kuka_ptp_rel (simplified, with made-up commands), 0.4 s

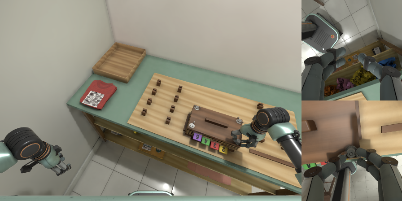R joints -8 42 101 42 -90 125, 382 -430 943, 0 0 -100, -46 -89 0, 19, tips 0 -19 146, 12 17 147, -12 18 147. L joints -35 65 130 49 -78 -105, 273 363 988, 0 0 -100, 79 61 0, 23, tips 0 21 146, 12 -19 147, -12 -20 147. Torso joints 890. Base. Head 0 54. Camera 125 1 1641, 58 0 -81, 0 -100 0

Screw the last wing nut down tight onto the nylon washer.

R: PTP_REL {A1 0.47, A2 -0.67, A3 -0.27, A4 -0.63, A5 -0.42, A6 14.59}
R: GRIP(19.1)
L: PTP_REL {A1 0.05, A2 -0.08, A3 -0.01, A4 -0.03, A5 -0.08, A6 -0.05}
L: GRIP(23.2)
